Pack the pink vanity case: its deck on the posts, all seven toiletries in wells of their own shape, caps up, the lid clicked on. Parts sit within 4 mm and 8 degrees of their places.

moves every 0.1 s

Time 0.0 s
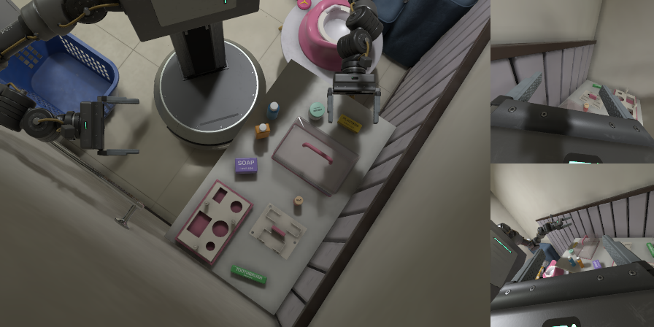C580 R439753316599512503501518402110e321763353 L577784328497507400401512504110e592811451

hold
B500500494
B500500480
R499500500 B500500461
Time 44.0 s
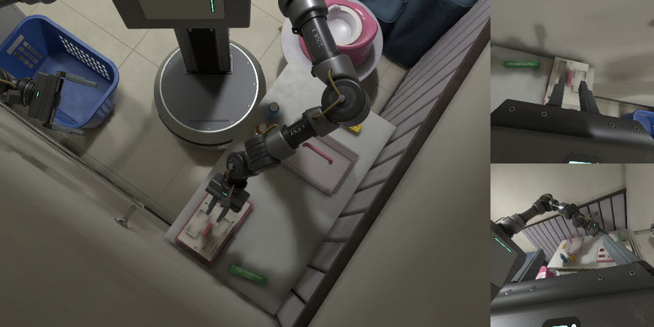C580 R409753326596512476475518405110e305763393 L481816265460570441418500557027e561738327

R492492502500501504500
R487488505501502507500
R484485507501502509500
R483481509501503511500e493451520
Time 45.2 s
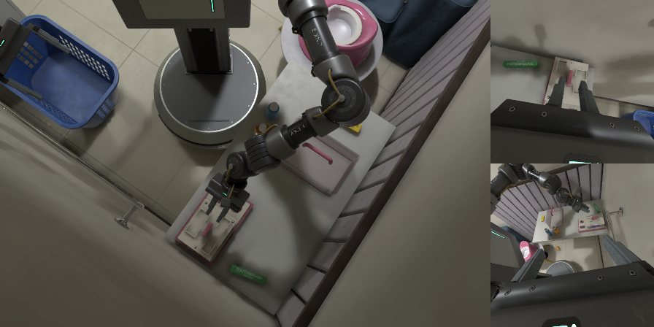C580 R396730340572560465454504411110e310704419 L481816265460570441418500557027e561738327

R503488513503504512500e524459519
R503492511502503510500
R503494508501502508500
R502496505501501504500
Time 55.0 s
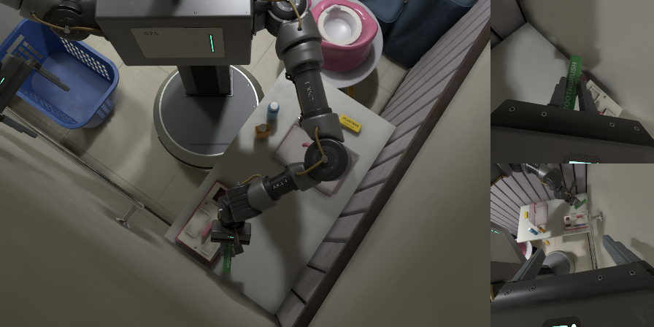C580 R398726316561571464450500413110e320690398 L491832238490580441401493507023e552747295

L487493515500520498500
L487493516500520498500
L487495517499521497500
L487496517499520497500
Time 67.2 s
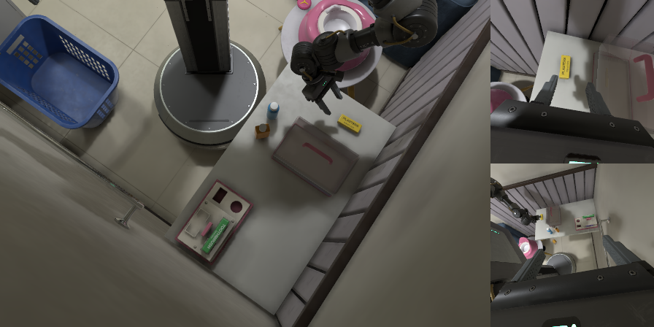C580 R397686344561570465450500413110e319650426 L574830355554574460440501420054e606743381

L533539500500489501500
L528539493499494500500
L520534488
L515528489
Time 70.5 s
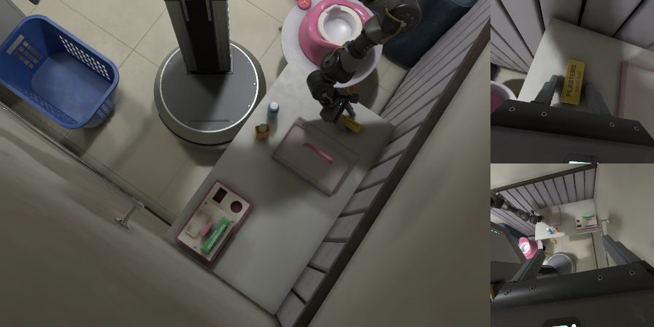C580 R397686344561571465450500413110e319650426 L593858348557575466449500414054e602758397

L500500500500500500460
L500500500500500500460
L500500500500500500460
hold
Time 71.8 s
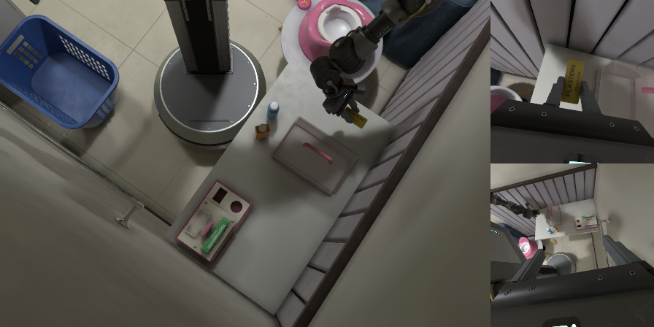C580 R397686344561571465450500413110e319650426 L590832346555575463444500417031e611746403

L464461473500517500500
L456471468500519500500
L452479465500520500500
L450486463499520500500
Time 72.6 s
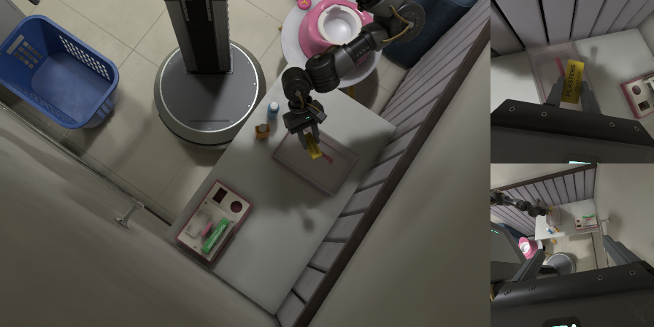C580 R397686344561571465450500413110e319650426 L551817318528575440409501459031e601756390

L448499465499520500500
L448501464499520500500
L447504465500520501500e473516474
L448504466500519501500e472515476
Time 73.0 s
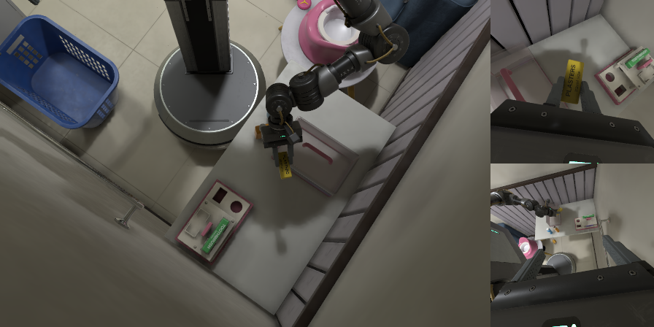C580 R397686344561571465450500413110e319650426 L532818305513574434402501482031e592760376

L447505467500519501500e471511473
L447504467500520500500
L448506467500520500500
L449506467500519500500
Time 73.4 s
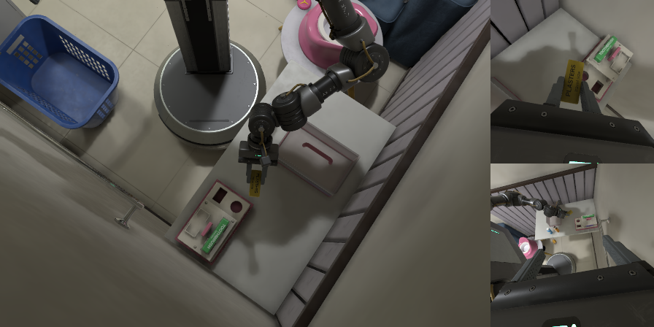C580 R397686344561571464450500413110e319650426 L511820291495574433400501509031e580764365

L449507467500519501500
L448508468500520501500
L449509469500520500500
L449509469500519500500
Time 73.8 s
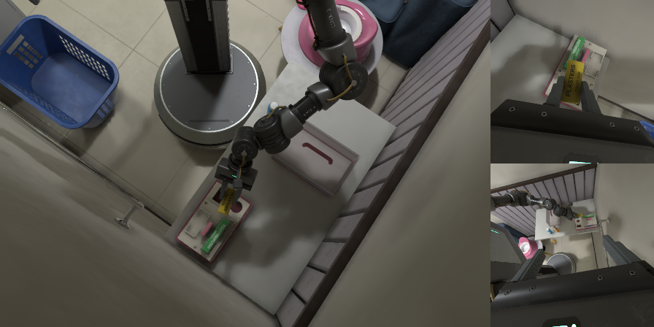C580 R397686344561571464450500413110e319650426 L488824276475574438408501539031e566763352

L450510469500518500500
L455511472500514500500
L461512475500510500500
L472515482500506501500
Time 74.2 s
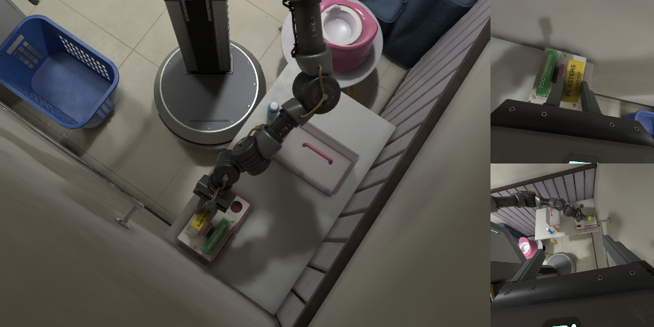C580 R397686344561571464450500413110e319650426 L471828265464574444416501555031e548761342

L483516489
L493511495
L499505499
hold
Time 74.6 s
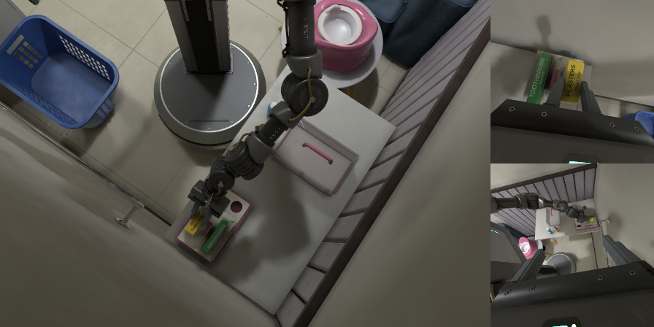C580 R397686344561571465450500413110e319650426 L467832263462574444417500556031e540761341

hold
hold
L500506500
L499512500501500500500
L499517500
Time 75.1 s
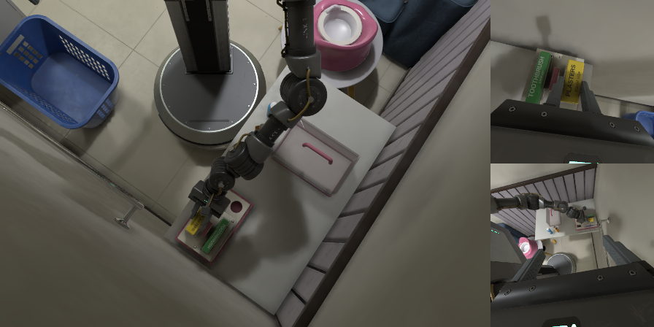C580 R397686344561571465450500413110e319650426 L467834263462574445417500556031e539762341

L500516500
L500513500
L500509500
L500506500
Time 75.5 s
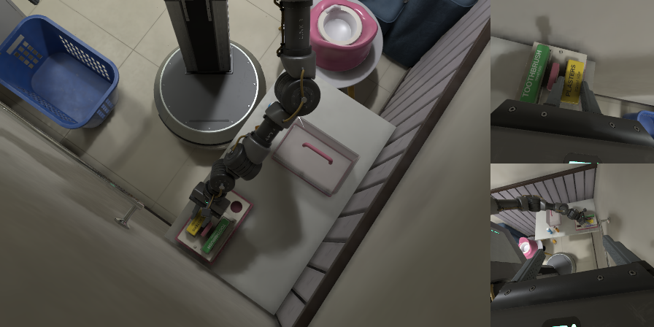C580 R397686344561571465450500413110e319650426 L467840262463575445417500556031e536763342

L500505500
L500504500
L500504500
hold
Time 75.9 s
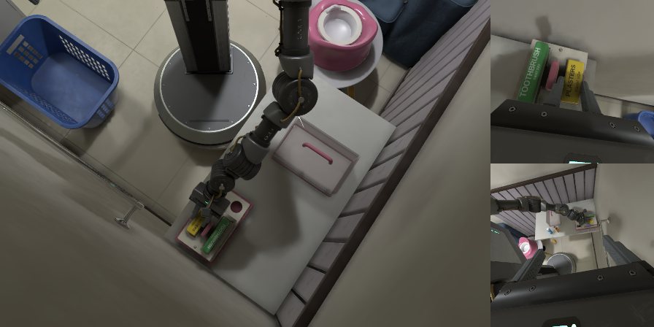C580 R397686344561571465450500413110e319650426 L467842262463575445417500556031e534764342

hold
hold
L501501500500500500510
L501501500500500500505
hold
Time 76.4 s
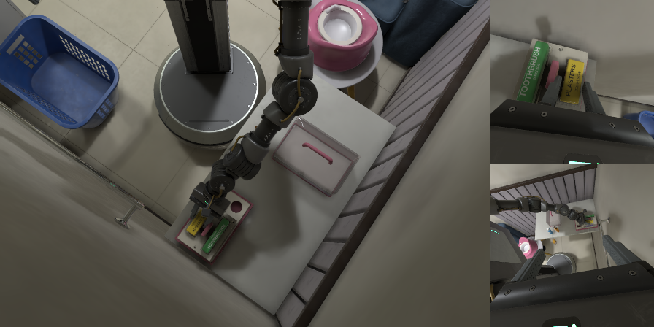C580 R397686344561571465450500413110e319650426 L467842262463574445417500556041e534764342

hold
hold
hold
L501493502500500500495
L503481505
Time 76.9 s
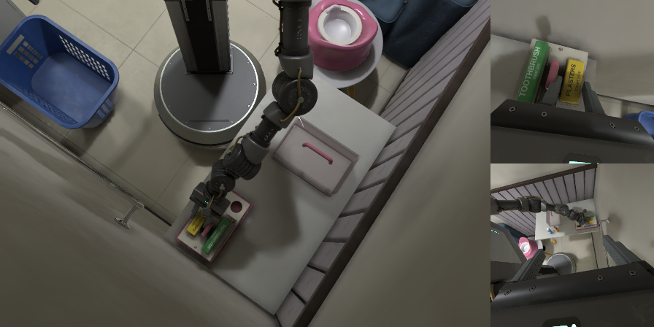C580 R397686344561571465450500413110e319650426 L467841263463575445417500556040e535764342

L509470512500501500500
L517467522500503500500
L525472532500506500500
L531481540501511499500
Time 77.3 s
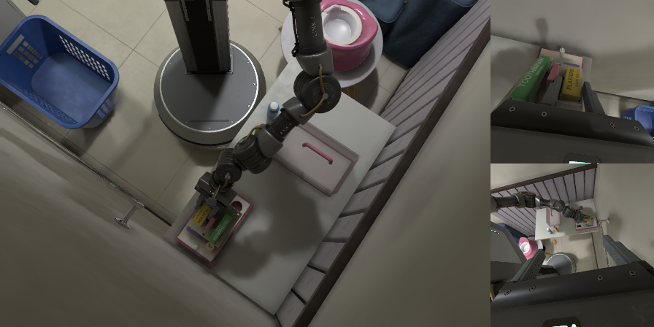C580 R397686344561570465450500413110e319650426 L473830271461575446419500559038e551761344

L536490546502514499500e556494520
L537496549502516499500
L538498549502516499500
L537498549502516498500
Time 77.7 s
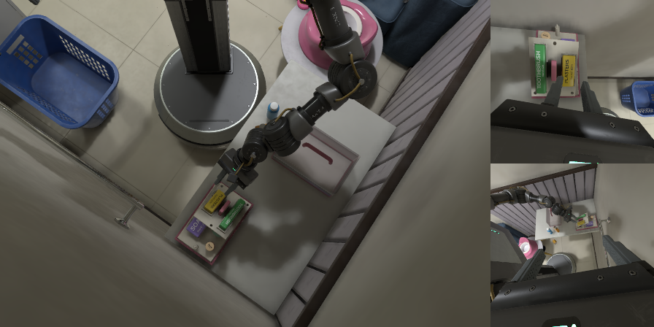C580 R397686344561570465450500413110e319650426 L486827287454576455430500572035e573758353

L537498549501516498500
L537499550501516498500
L538500550502516499500
L538501549502516499500
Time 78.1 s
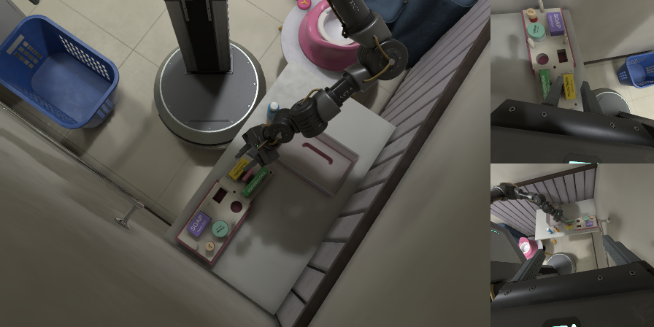C580 R397686344561570465450500413110e319650426 L502826309447579468450501586035e590752363

L538501549501516498500
L537502549501516498500
L535504548501515498500
L531505543501512499500
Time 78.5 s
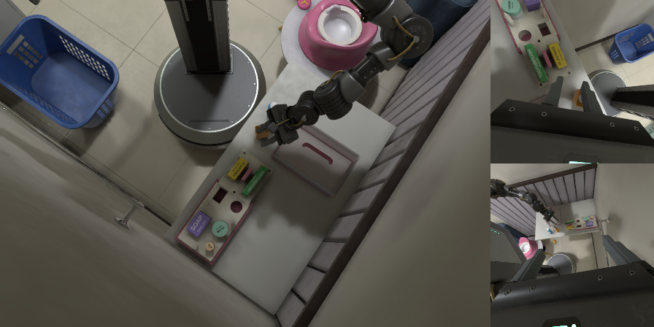C580 R397686344561570465450500413110e319650426 L517827329444580481469501595035e602745375

L523509534501509499500
L512514523
L503514511
L500508504500501500500
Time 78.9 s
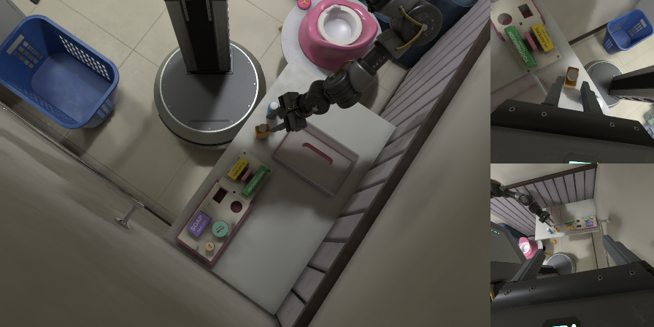C580 R397686344561571465450500413110e319650426 L523831339443581486477500597035e606744381

hold
hold
hold
L499502500500500500516
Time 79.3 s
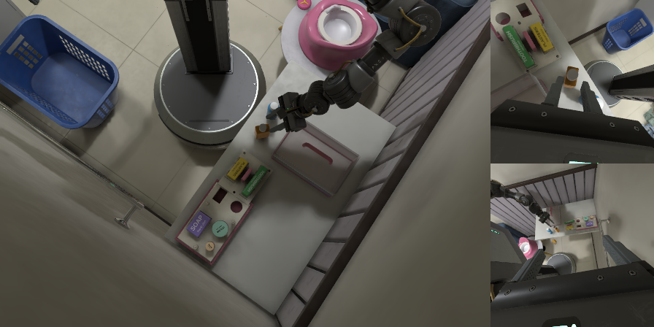C580 R397686344561571465450500413110e319650426 L523832339443581486478500597035e606744381

L497504499
L496506499501500500500
L495508499
L491516499
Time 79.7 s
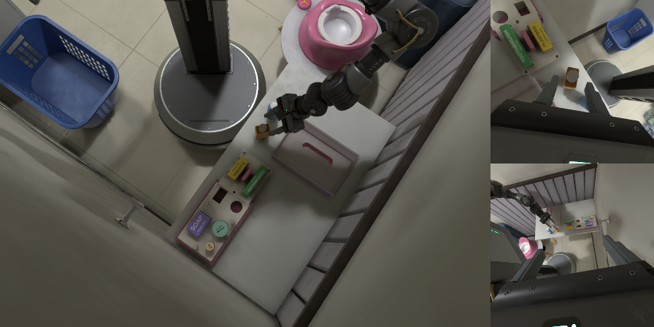C580 R397686344561571465450500413110e319650426 L521834339443581487478500597051e604746380

L487524498
L487524497
L490518497
L494510499
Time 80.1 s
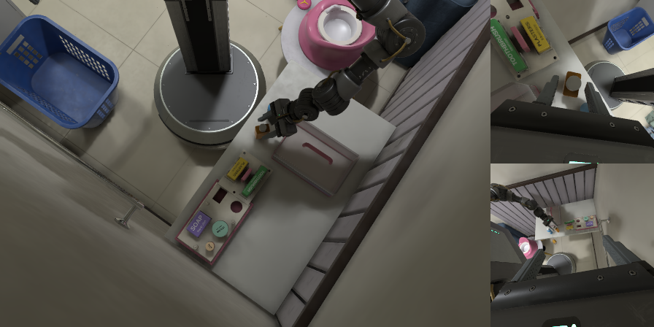C580 R397686344561571465450500413110e319650426 L517842338442581487478500598051e599752378

hold
hold
L501500500
hold
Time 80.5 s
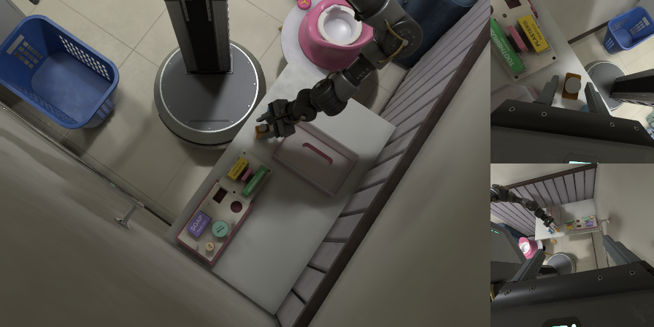C580 R397686344561571465450500413110e319650426 L516843338443581487478500597051e598753378

L500500500500499500460
L500500500500500500460
L500500500500500500460
hold
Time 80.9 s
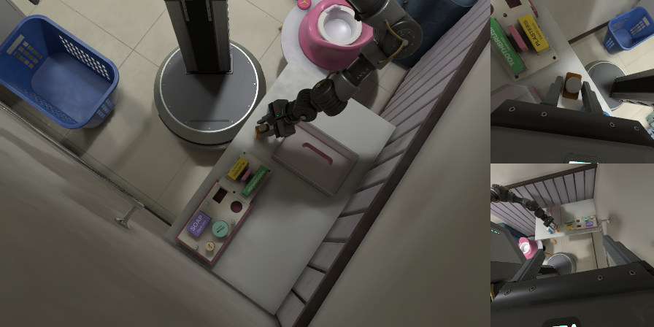C580 R397686344561571465450500413110e319650426 L516844338443581487478500597037e598753378

L500500500500500500463
hold
L500493500
L499481499500499500500
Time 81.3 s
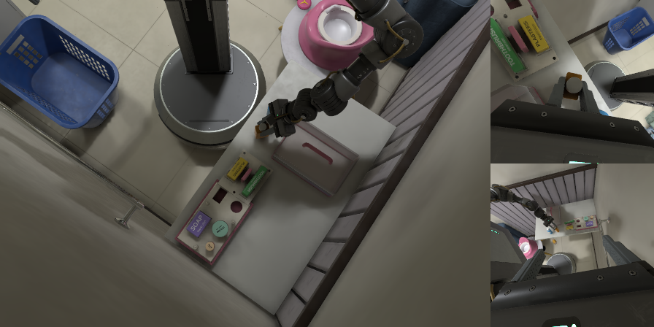C580 R397686344561571465450500413110e319650426 L516843338443581487478500597027e599753378

L495470492500496500500
L488465482500491500500
L481465470500486500500
L475469461500483500500e487498476
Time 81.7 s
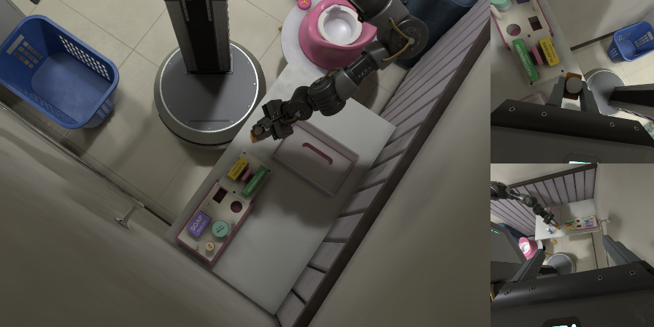C580 R397686344561571464450500413110e319650426 L512830331445581481467500594027e600749375

L471474455500482500500e479502470
L470479453500481500500e474505468
L470482452500481500500e470506467
L469483452499481500500
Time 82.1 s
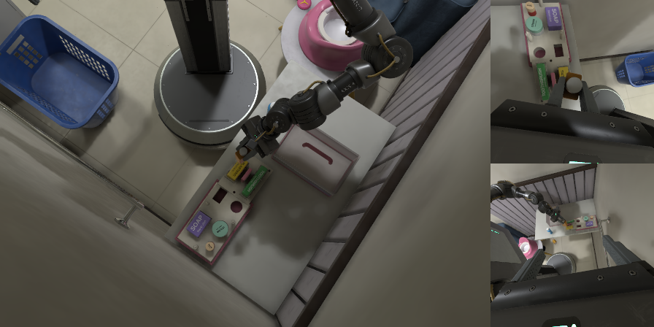C580 R397686344561571465450500413110e319650426 L499820310452581466441499581027e590750362

L469484452499481499500
L470486454500481499500
L472488455500482500500
L474493459500484500500
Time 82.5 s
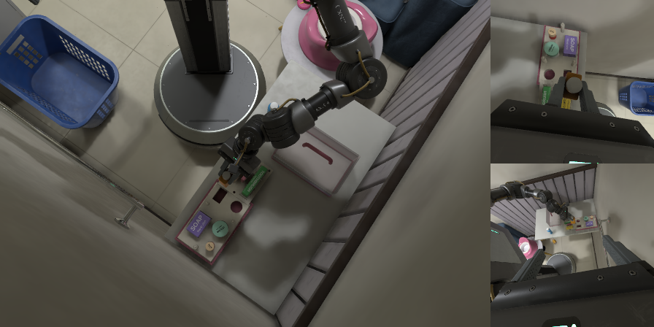C580 R397686344561571464450500413110e319650426 L489816293462581456424500565027e574752349

L480501468499488500500
L486508478499493500500
L493510489
L498506496
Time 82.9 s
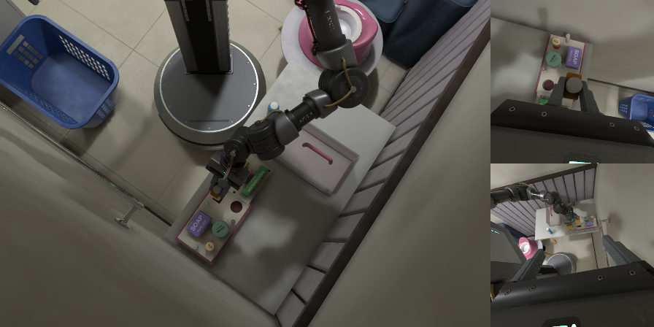C580 R397686344561571465450500413110e319650426 L482818283467581451417500556027e563754344

hold
hold
hold
L500509501
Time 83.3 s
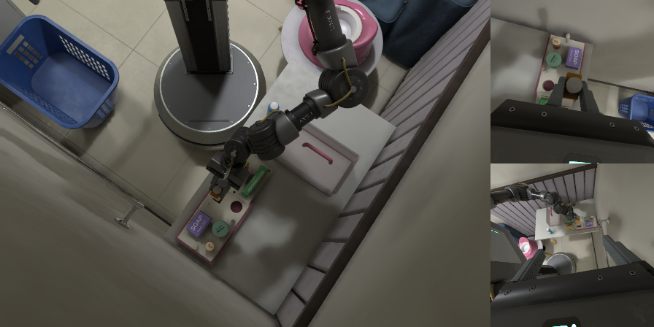C580 R397686344561571465450500413110e319650426 L483818283467581451417500556027e563754344

L500518501500500501500
L500524501
L500524501
L500525500
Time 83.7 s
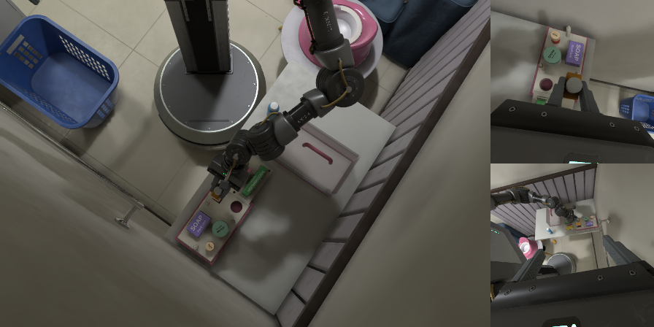C580 R397686344561571465450500413110e319650426 L482827283467581452417499556027e562758346

L500525500
L500520501
L500514501
L500510501
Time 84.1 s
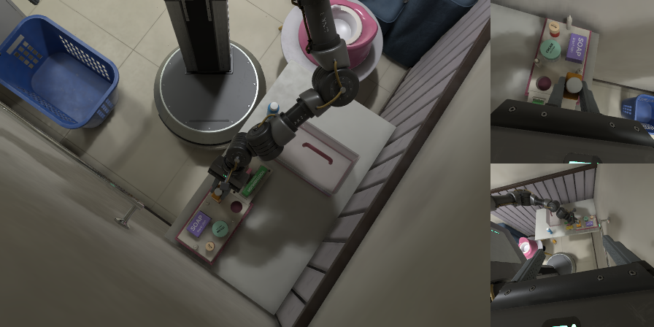C580 R397686344561571465450500413110e319650426 L482835283466581451417499556027e560761348

L501509500
L501507500
L500508500
L500508500
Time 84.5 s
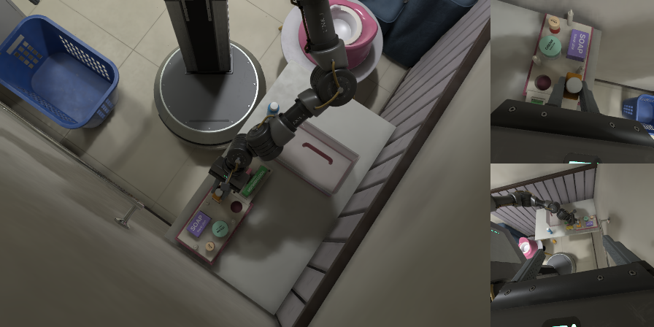C580 R397686344561571465450500413110e319650426 L483839283467581451417499556027e559763348

L500509500
L500507500
L500506500
hold
